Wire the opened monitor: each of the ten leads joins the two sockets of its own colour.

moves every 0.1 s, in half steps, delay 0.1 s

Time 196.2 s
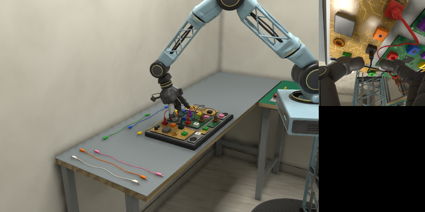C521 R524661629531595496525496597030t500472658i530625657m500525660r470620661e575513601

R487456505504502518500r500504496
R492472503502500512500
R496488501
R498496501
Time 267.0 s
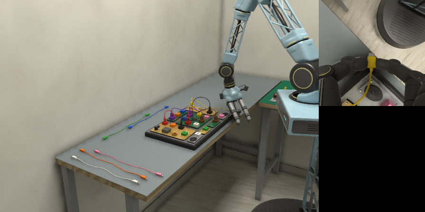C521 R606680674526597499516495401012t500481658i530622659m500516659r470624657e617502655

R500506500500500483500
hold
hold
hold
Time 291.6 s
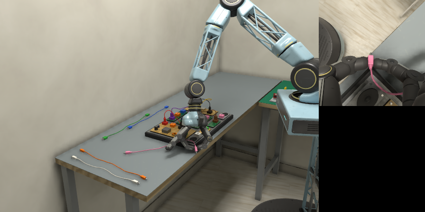C521 R540681580499590457401492486006t500482659i530624657m500512660r470622659e589524658

R500500500t500506497i500499501m500494497r500502498
R499498498t500514492i500494505m500481488r500499501
R500494494502498499500t500522485i500493506m500470477r500495504
R502488487506498500500t500523484i500492506m500467474r500492506
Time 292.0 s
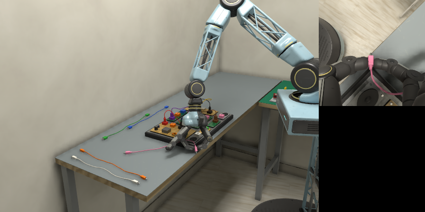C521 R540681580499590457401492487005t500483658i530623658m500511659r470621660e589524658

R505482477515498499500i500492506r500491507e490454427
R505478471525498500500t500522485i500492506r500492506e488438392
R503478472530498500500i500492505r500492505e491436374
R502480476532500500500i500492505r500494504e494442373
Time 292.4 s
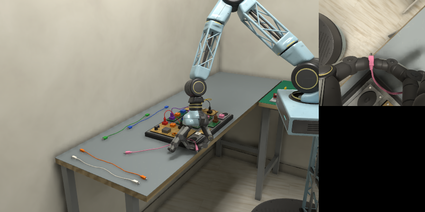C521 R541677575499595469401494484004t500484658i530612667m500511659r470611668e587513638

R504480480531500498500i500492505r500495503e497452380
R504482482529498498500i500492505r500494503e500462388
R502484482527498499500i500492505r500496502e502470400
R501486485523500500500i500493503r500496502e502478415
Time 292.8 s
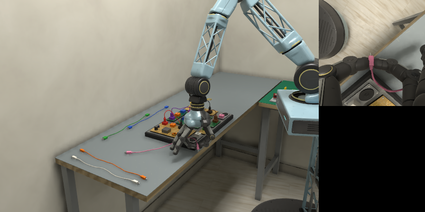C521 R541674572500599490402498483004t500484658i530603673m500511659r470603673e587505616

R501490491517500500500r500495502
hold
R500500500i500497501m500466474r500496502
Ri500498501r500496502
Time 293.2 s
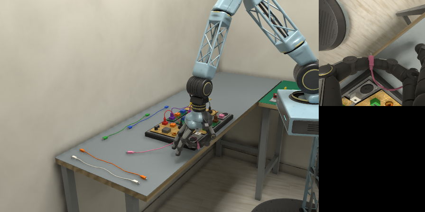C521 R542672571500600499402500483004t500484658i530597675m500511659r470598675e588503608

hold
hold
Ri500511495r500511494
Ri500521487r500521487
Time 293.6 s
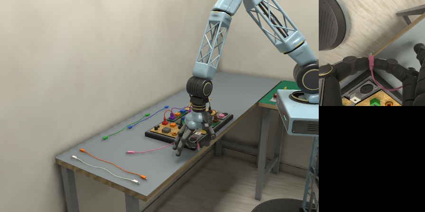C521 R542672571500600499402500482004t500484658i530595676m500511659r470595676e587503608

Ri500521487r500521487
Ri500520485r500520486
Rr500513490
Ri500509493r500509492
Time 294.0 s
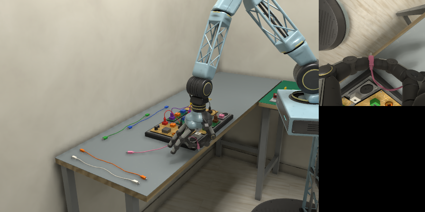C521 R542672570500600499402500482004t500484658i530621659m500511659r470622659e587503608

Ri500505496
hold
hold
R492488501
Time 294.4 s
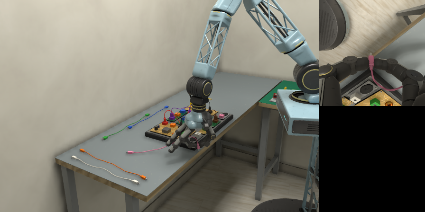C521 R542672571500600499402500482004t500484658i530626656m500511659r470626655e587503608

R482472504500502500500
R466446505500504500500
R452424508500506500500
R434404510502508499500
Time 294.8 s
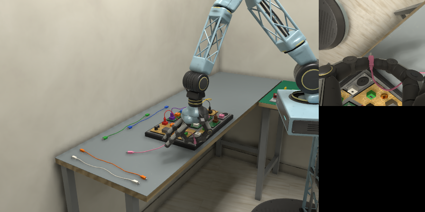C521 R536664571500600499401499484004t500484658i530626655m500511659r470626655e590501610

R424398512501510497500
R412400514499510498500e515494520
R404408516500508500500e500504519
R394420518500508500500
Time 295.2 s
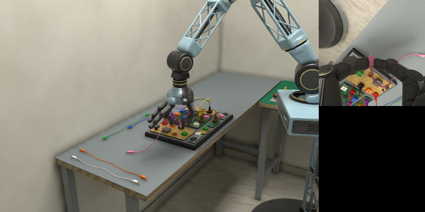C521 R517641574500600500400500492004t500484658i530626655m500511659r470626655e596498615

R387428516500508500500
R381434516500508500500
R379436518500508500500
R377440519501508502500e441548501
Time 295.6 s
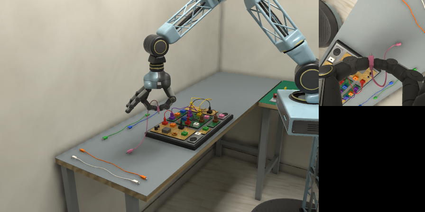C521 R495627577501600499400501497004t500484658i530626655m500511659r470626655e591502616

R379444518501508502500
R391448516501506502500
R407450513501506502500
R436452509501506502500
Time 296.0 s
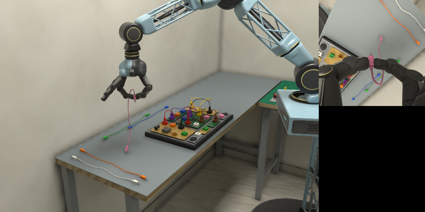C521 R471615580501600499400501502004t500484658i530626655m500511659r470626655e578513615

R462458507
R484468503503502501500
R494480500
R498490501
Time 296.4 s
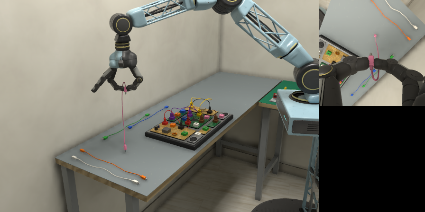C521 R464608581501600500400501505004t500484658i530626655m500511659r470626655e573517612

hold
R502500499
hold
hold
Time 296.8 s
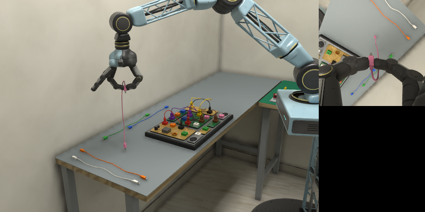C521 R464607581500600500400500505004t500484658i530626655m500511659r470626655e573517612

hold
R503492501
R506484504
R510474509
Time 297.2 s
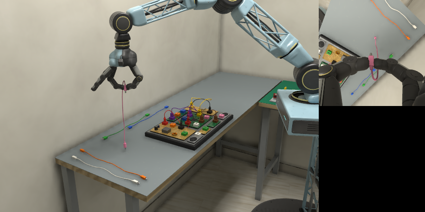C521 R464605581500600500400500505004t500484658i530626655m500511659r470626655e574516612

R515466512500502500500
R521460518
R530456526498504501500e534470520
R542456536e545464525
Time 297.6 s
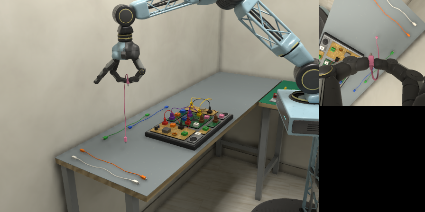C521 R468599584500600500400500506004t500484658i530626655m500511659r470626655e578513613

R552456546500504500500e557456523
R563456553500504500500
R572456562499504498500
R584458573499506498500
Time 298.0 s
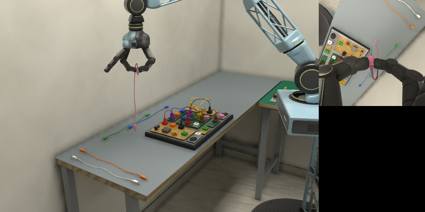C521 R479589594499600500400499509004t500484658i530626655m500511659r470626655e590503618

R592462578499506498500
R601470584499506498500
R605480591501508497500
R609490596501508497500
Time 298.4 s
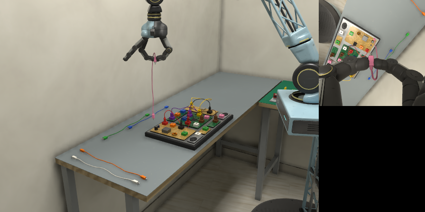C521 R499582612499600499401499513004t500484658i530626655m500511659r470626655e610491621

R614496598499506498500e600460491
R615500600499506498500e596464484
R615500600501508497500e588470474
R614500598502508499500e579474466
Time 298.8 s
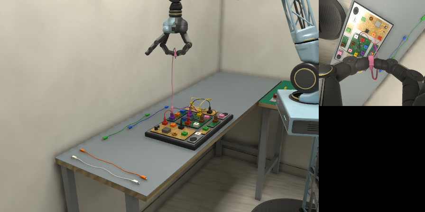C521 R523582633499600499402499518004t500484658i530626655m500511659r470626655e632482619

R616500598501508497500
R615498600499506498500
R614500598499506498500
R614500598501508497500
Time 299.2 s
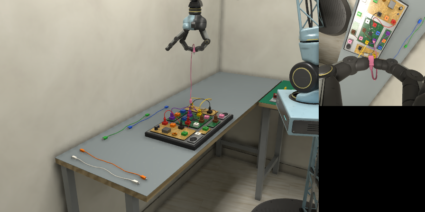C521 R547582654499600499403499523004t500484658i530626655m500511659r470626655e647477611

R614500598501508497500
R614500598501506497500
R615500600501506497500
R614506598501508497500
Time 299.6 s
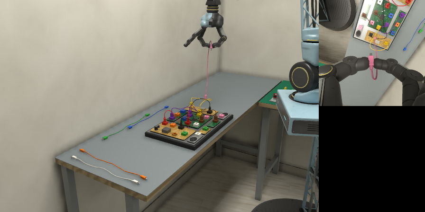C521 R574582677499600499404499529004t500484658i530626655m500511659r470626655e656475604

R611512595501508497500
R606520593501506497500
R603528589502506499500
R594538584
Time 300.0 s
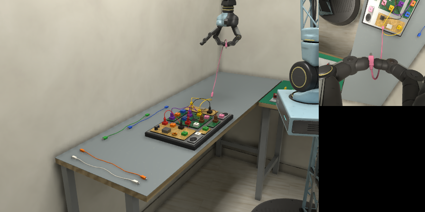C521 R594585695499600499406500533004t500484658i530626655m500511659r470626655e658475606

R585546574501504497500
R570554561501504497500
R557558548501504497500
R538560531
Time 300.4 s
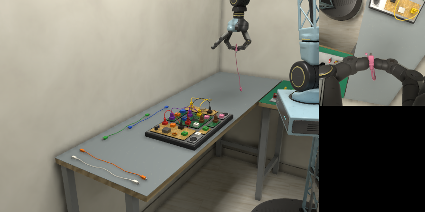C521 R612597711499600499407500536004t500484658i530626655m500511659r470626655e658477617

R523562517502502499500e502508537
R502564499
R487564481502502499500
R464560464
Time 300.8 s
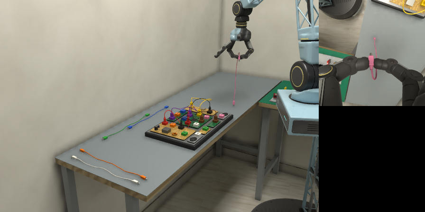C521 R615609712500600499407500537004t500484658i530626655m500511659r470626655e658478623

R451556451
R439552439503500501500
R428548427504500501500
R420544420509500497500
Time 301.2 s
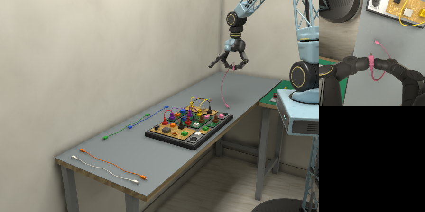C521 R604621701500600500407500538004t500484658i530626655m500511659r470626655e655479625

R416540417515500495500
R423540423518500496500
R434540432518498496500e472504497
R441540440516498497500e468506507
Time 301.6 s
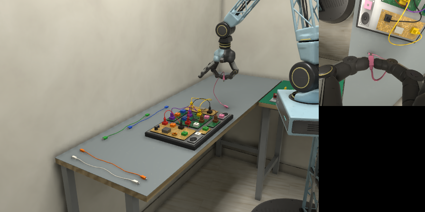C521 R586631683504599513407499537004t500484658i530626655m500511659r470626655e646479622

R445544445516500497500e461510516
R445550445518500496500e452516527
R448554448518500496500e446522533
R452554453518500496500e441526537
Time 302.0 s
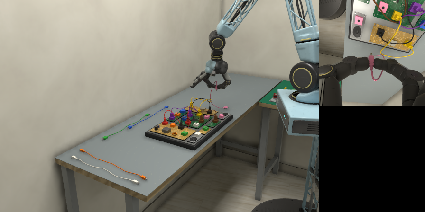C521 R577639673507597524407498537004t500484658i530626655m500511659r470626655e639481625

R457552456520500495500e435532539
R461550461521500495500e425534528
R467550467521498495500
R474548473518498496500
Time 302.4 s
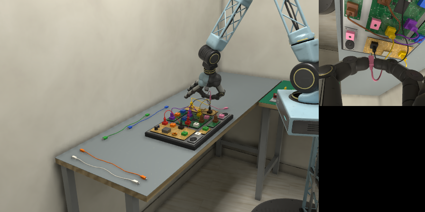C521 R567652663511591539407496536004t500484658i530626655m500511659r470626655e620490633

R480546479514500497500
R487540487508500497500
R493532492
R497522497
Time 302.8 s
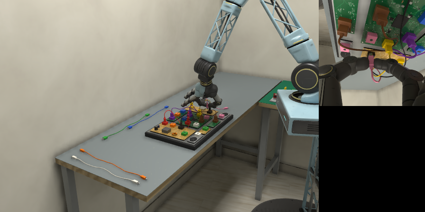C521 R564660660513588545407496535004t500484658i530626655m500511659r470626655e608496634

R500514500
hold
R500500500
hold
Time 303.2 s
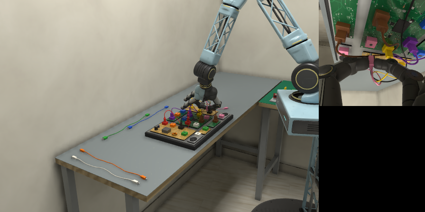C521 R564662660513588545406496535004t500484658i530626655m500511659r470626655e606497635

hold
R502506499
R503512497503500501500
R505518496
R505522496504500501500
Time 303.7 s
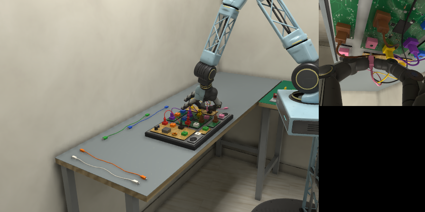C521 R564664660512588546406495535004t500484658i530626655m500511659r470626655e605498634

R505522496
R503520497
R502512499
R500508500
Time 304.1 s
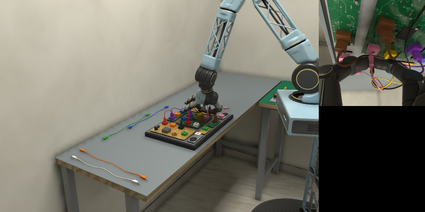C521 R565668659512587547407494535004t500484658i530626655m500511659r470626655e601501635

R500508500
hold
hold
R500502500e501502508
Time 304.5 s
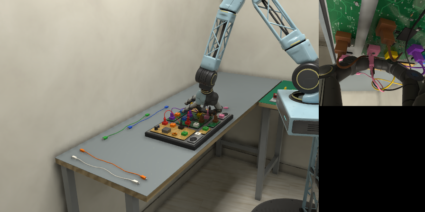C521 R565668659512587547407494535004t500484657i530626655m500511659r470626655e601501635

R498498501
R494498502
R491498503
R492502503
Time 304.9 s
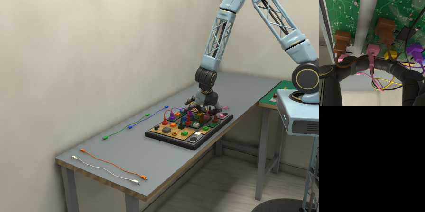C521 R564668659512587547407494535004t500484658i530626655m500511659r470626655e601501636

R496506501
R500514500
R501520502
R499522504
